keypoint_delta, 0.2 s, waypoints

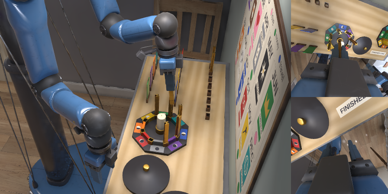R -131 874 586, 0 100 0, -50 0 -87, 54. L 83 761 854, 11 99 -12, -15 -11 -98, 10. Base. Camera 989, 0 69 72, 100 0 0

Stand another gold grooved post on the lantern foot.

R500500500 L472505454486504518492500496 B500500500
